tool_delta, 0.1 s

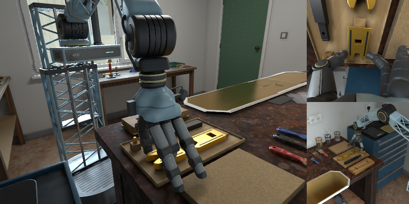R -2 270 396, 1 100 -2, 55 -2 -83, 52, tips 0 -41 176, 30 116 164, 0 35 178, -30 115 165. Camera 1203, -1 32 95, 100 4 0

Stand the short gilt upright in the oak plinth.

R501500481500500500485t500504500i500500500m500496499r500497501
